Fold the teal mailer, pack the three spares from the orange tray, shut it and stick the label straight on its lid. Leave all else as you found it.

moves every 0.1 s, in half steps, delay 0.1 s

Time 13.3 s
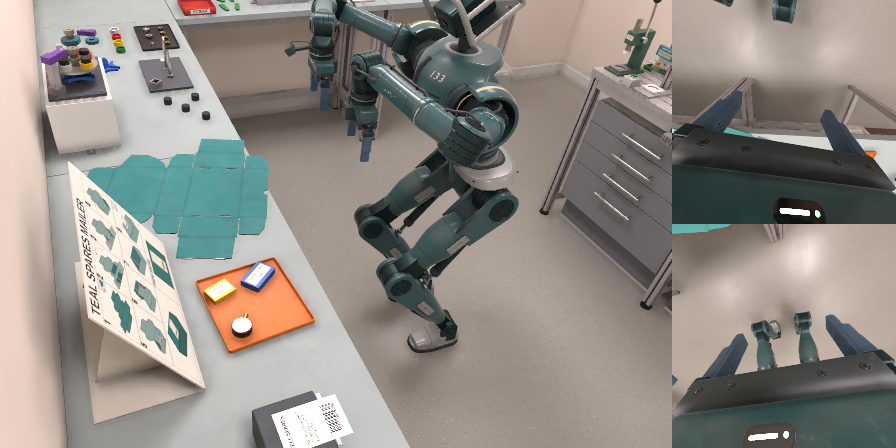C539 R502689616500600500476500597110e507647690 L529687553499600500525500403110e578646498

hold
R500496500 L500496500
R500484500e500484500 L500484500e500484500
R500468500e500466500 L500468500e500466500
R500454500e500456500 L500454500e500456500
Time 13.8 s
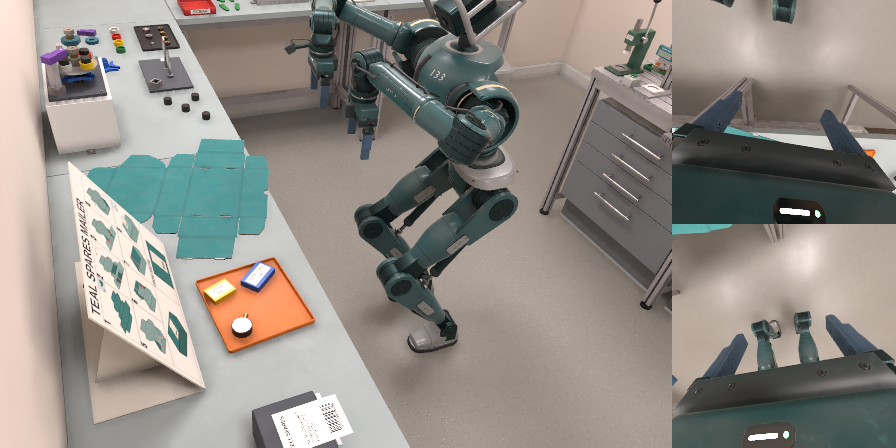C539 R502687616500600500476500597110e507646690 L529685553500600500525500403110e578644498

R500446500e502454499 L500446500e501454502
R500454500e502458499 L500454500e500458500
R500460500e500460500 L500460500e500460500
R500464500e500462500 L500464500e500462500
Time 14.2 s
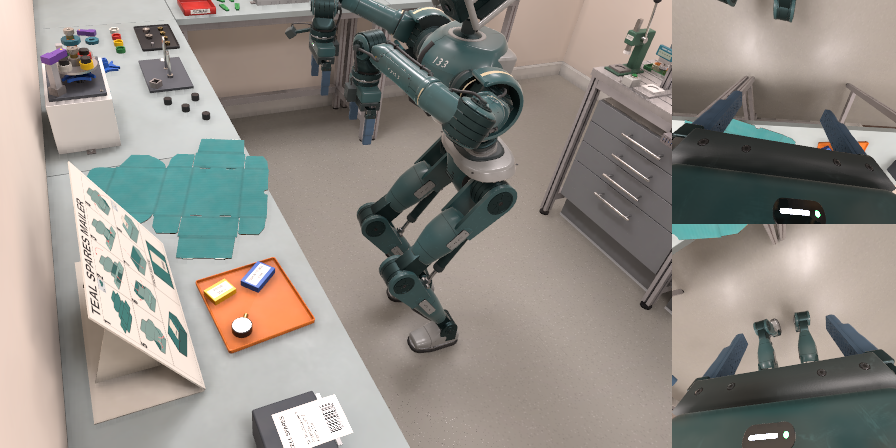C539 R502676616500600500476500597110e508636689 L529674553500600500525500403110e578635498

R500464500e500464500 L500464500e500464500
R500464500e500464500 L500466500e500464500
R500464500e500462500 L500464500e500462500
R500468500e498464501 L500466500e499464498
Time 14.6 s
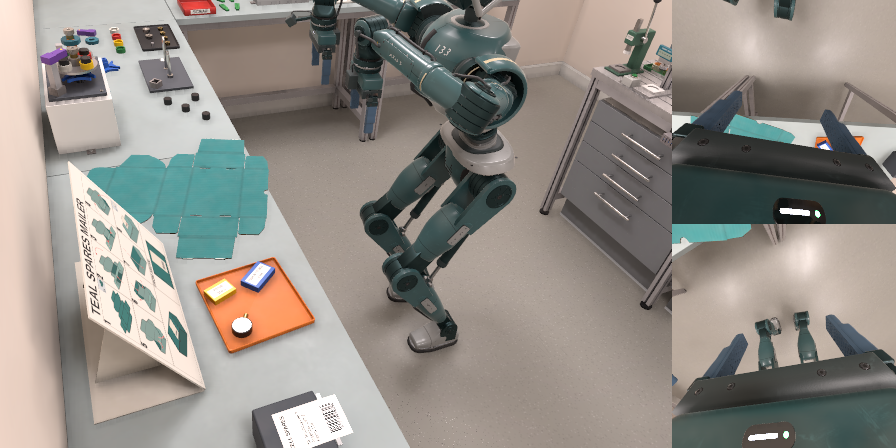C539 R502668616500600500476500597110e508628689 L529666553500600500525500403110e578627498

R500478500e498472501 L500478500e499470498
hold
hold
hold
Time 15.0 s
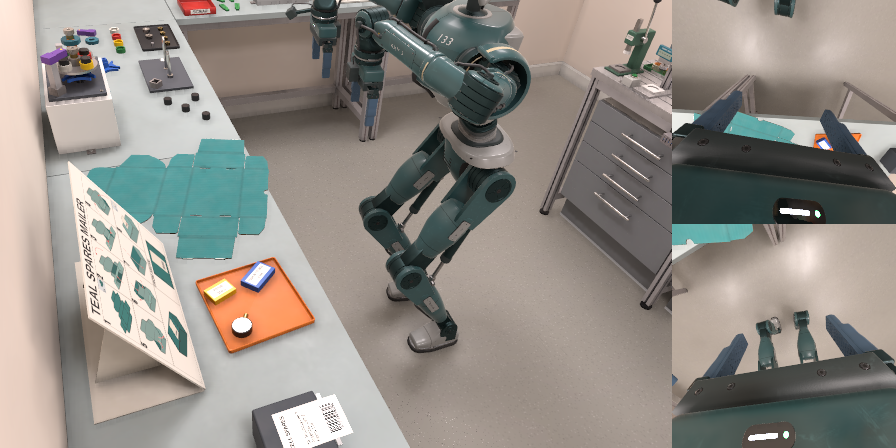C539 R502665616500600500476500597110e507622690 L529663553500600500525500403110e578621498

hold
hold
B502500500
B509500502
B521499505
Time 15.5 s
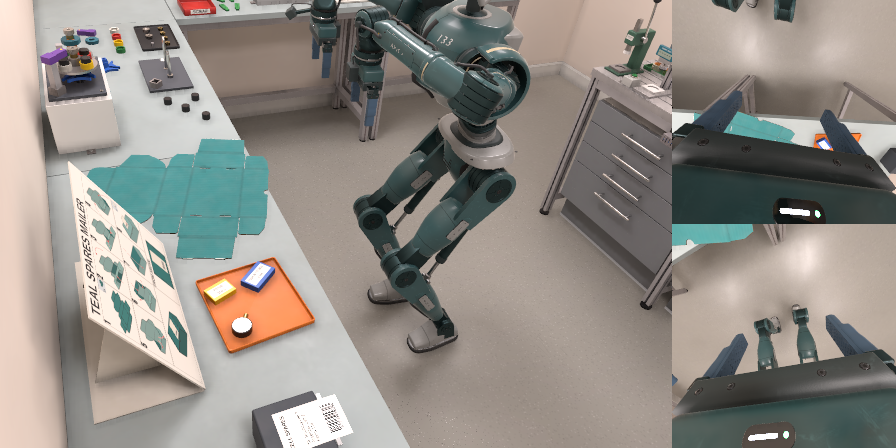C539 R502664615500600500476500597110e507622689 L528663553499600500525500403110e578621497

B533499508
B544499510
B553499511
B559499512
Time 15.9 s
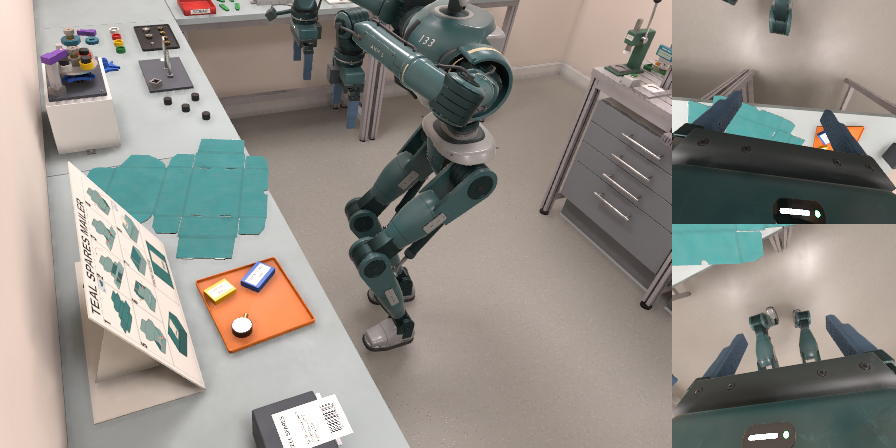C539 R484664608500600500473500596110e487622682 L512662546499600500528500404110e563621492

B563499514
B565498515
B563498514
B559499513
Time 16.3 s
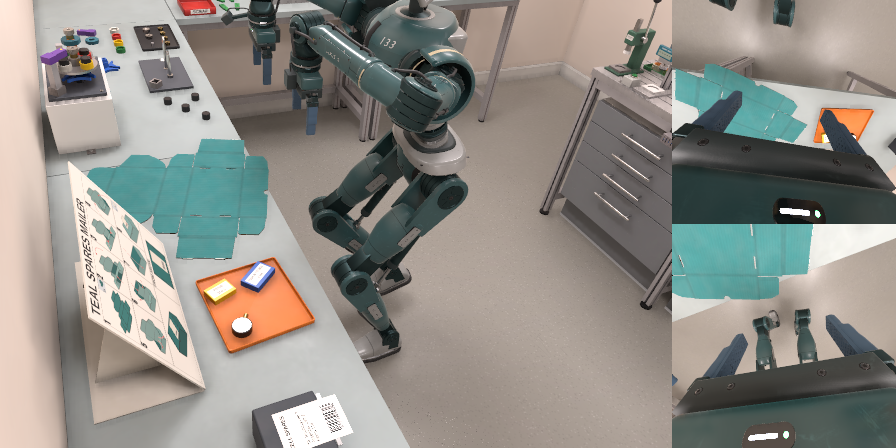C539 R457665596500600500469500595110e457622670 L488663536500600500532500405110e541621484

B553499512
B545499510
B535499507
B524500505
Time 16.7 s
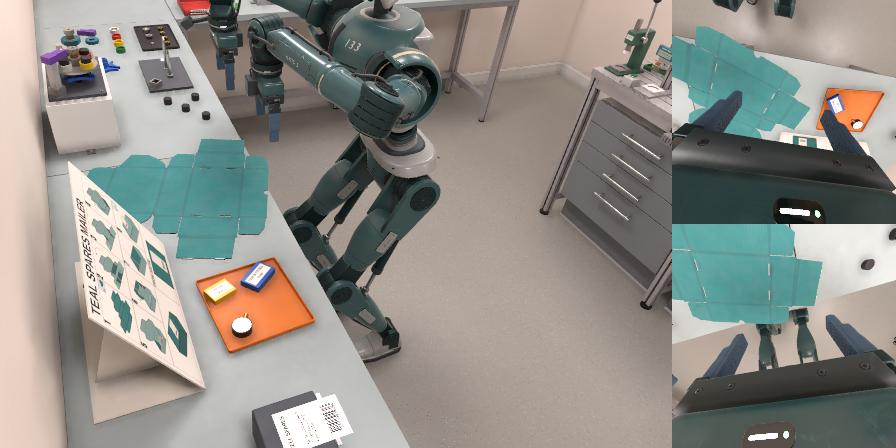C539 R438665587500600500466500594110e436622661 L471663527500600500535500406110e526621477

B511500503
hold
hold
hold
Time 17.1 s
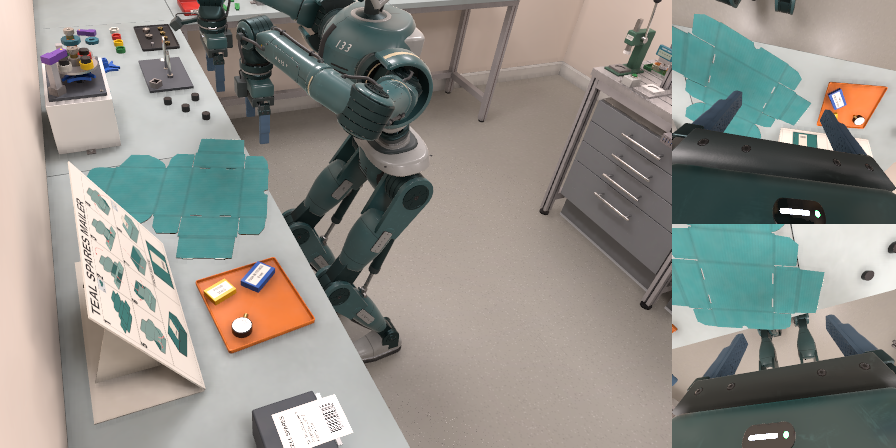C539 R436665585500600500465500594110e433622659 L469663526500600500536500407110e524621476

hold
hold
hold
hold
L497500499
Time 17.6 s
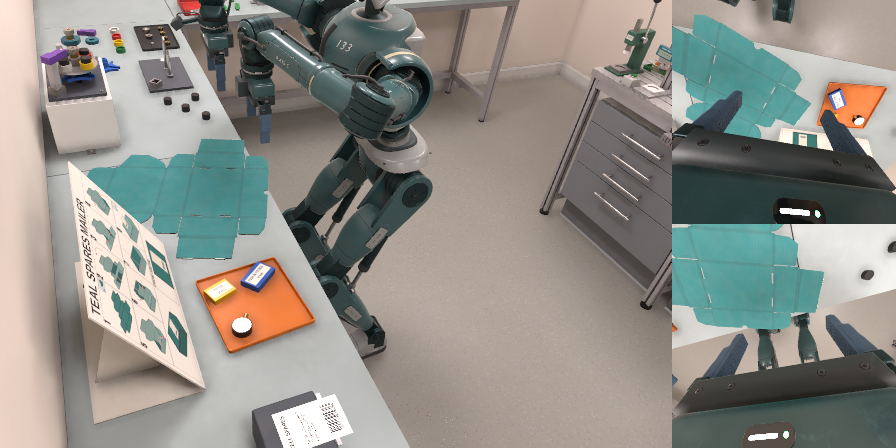C539 R436665585500600500465500594110e433622659 L469663526500600500536500407110e524621476

L491502501499500503500
L479504501501502506500
L468508501502502511500
L455510499503502517500
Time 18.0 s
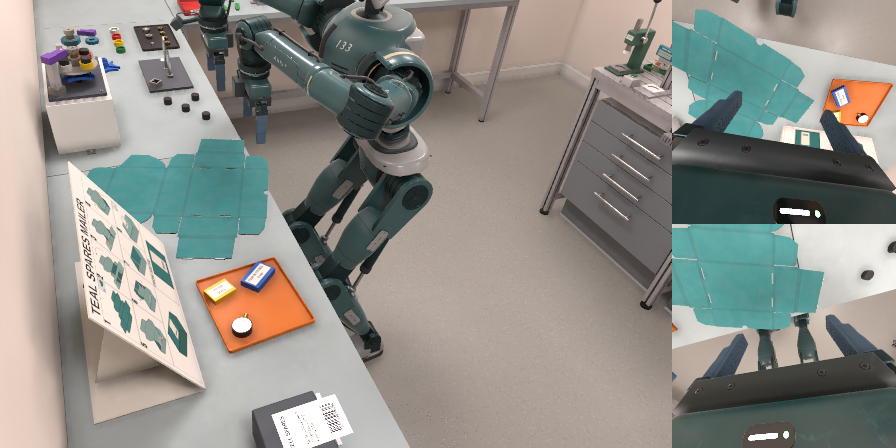C539 R436665585500600500466500594110e433622659 L466663526496600501535502406110e523621476

L442512497503504521500
L430512496501506525500
L418512496500508528500
L408510495499508533500e483510503
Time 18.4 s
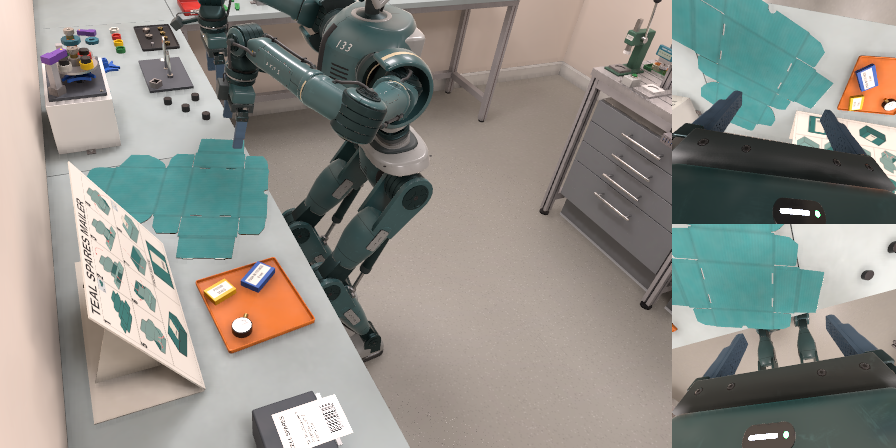C539 R436665585500600500466500594110e433622659 L453666525480598502531508405110e521623476

L399510491497510537500e483512503
L392508488494514541500e481516504
L386506485492518545500
L383502484487522548500
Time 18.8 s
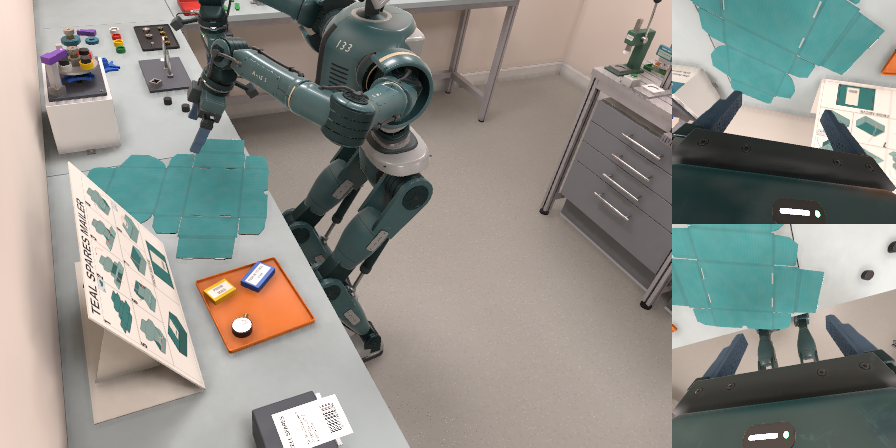C539 R436665585500600500466500594110e433622659 L430668523454589502519512403110e516626478

L386498485482524551500
L388496488477528551500
L393496492473530551500
L398498498466534553500
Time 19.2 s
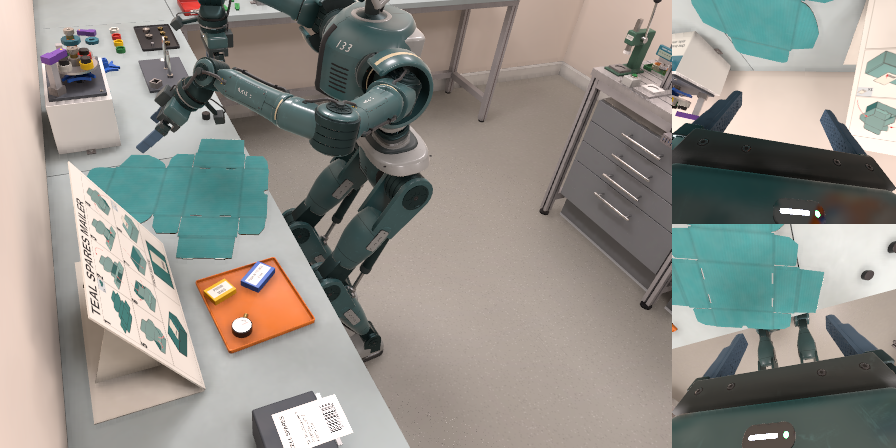C539 R436665585500600500466500594110e433622659 L406668519426568502498500400110e511633479

L411498507461540551500
L425502519457544549500
L440506532453546549500
L454510544450550549500
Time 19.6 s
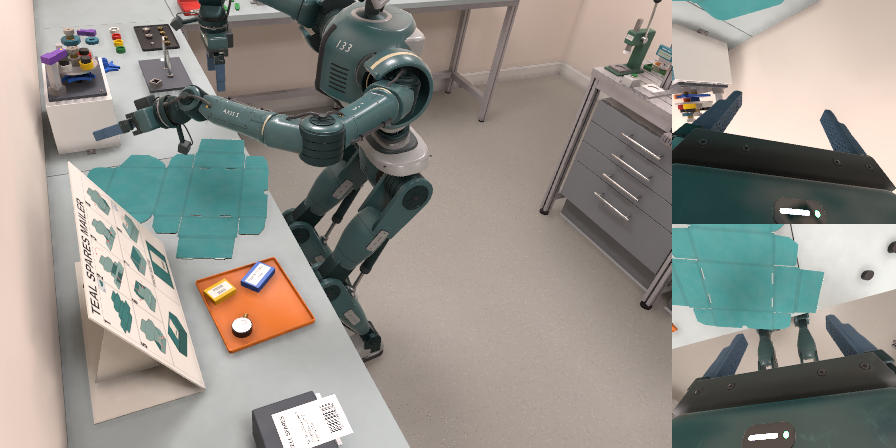C539 R436665585500600500465500594110e433622659 L387668522409539511475466410110e505641481

L470512555449552547500
L488516566450554544500
L504520572450556542500
L518522573448558538500e485524514
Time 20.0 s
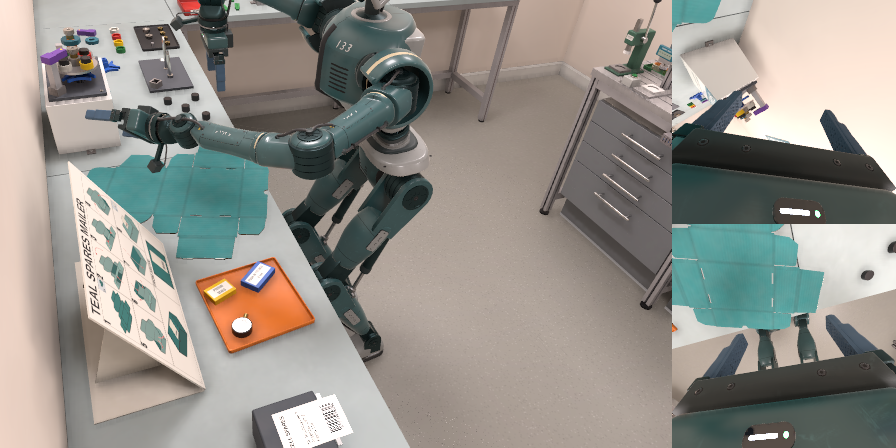C539 R436665585500600500465500594110e433622659 L382671534409517537463425444110e501650484

L530524569450558533500e487520513
L538530563449558528500e488518512
L544536550451556523500e490512511
L548540537450554518500e493508509
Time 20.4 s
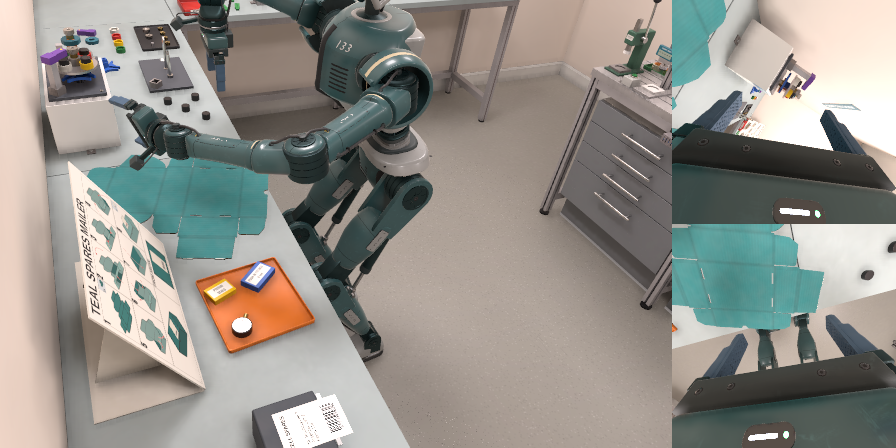C539 R436665585500600500466500594110e433623659 L390678550431520569471404499110e498656487

L548546522449550512500e493506509
L545556505448546506500e493502509
L541558487448540503500e492498507
L539562472448536499500e492498507
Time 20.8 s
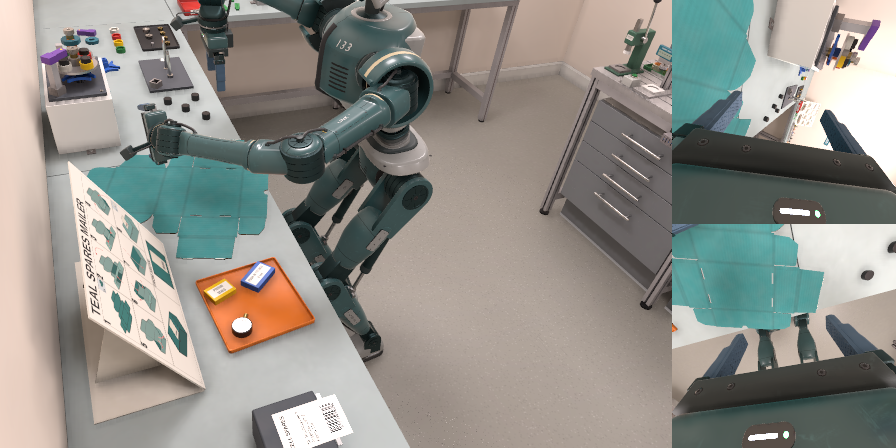C539 R436665585500600500466500594110e433622659 L398688552452542577483410539110e496656489

L537560457448532494500e492498507
L534558447450528490500e489496509
L530552438451522488500e489500509
L527546432452518487500e495502508
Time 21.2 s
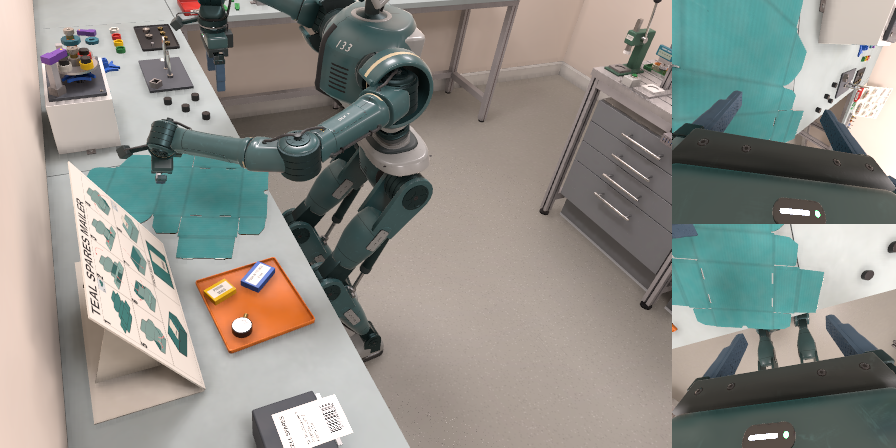C539 R436665585500600500466500594110e433622659 L406701542472572564491432573110e495656490

L526540431455514487500e494500506
L523532430458510485500e492496507
L522524431463508485500e492498507
L519516435467506487500e498500504
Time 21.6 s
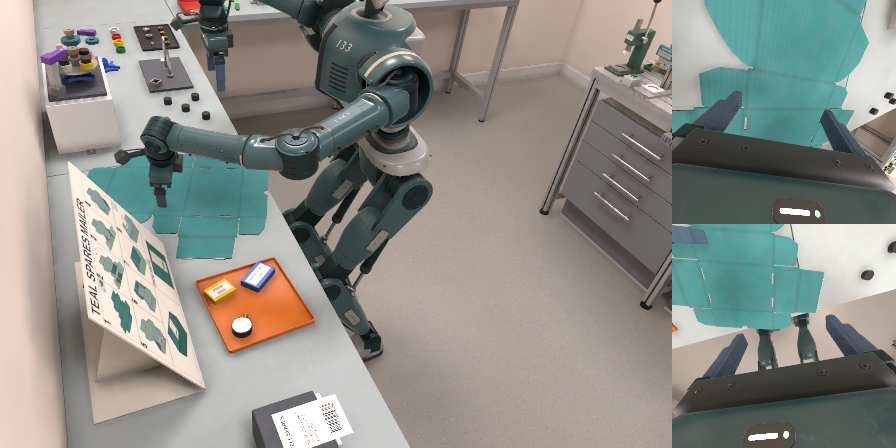C539 R436665585500600500465500594110e433622659 L412709527486591539493460591110e493656492

L519510442469504488500e498502504
L517508450474502488500e494500506
L514506457478500490500e498502504
L510502466481500492500e499500503
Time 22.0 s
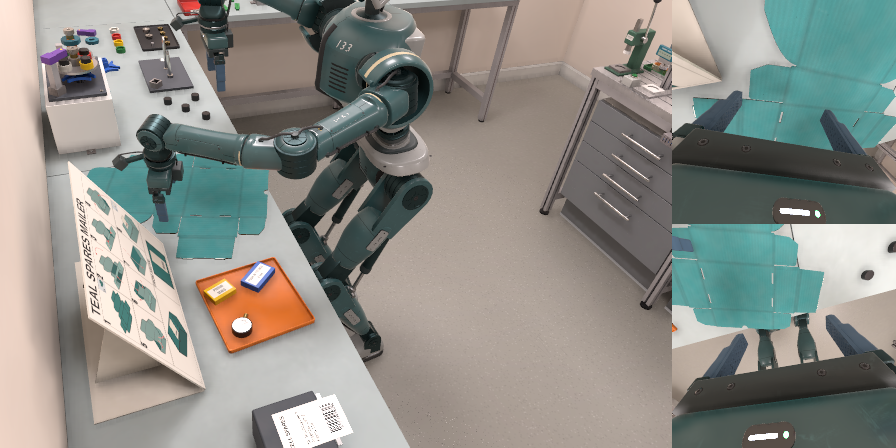C539 R436665585500600500466500594110e433622659 L416711514496598517493483598110e492656493

L509500476487500494500e501498502
L506500482492500495500
hold
hold
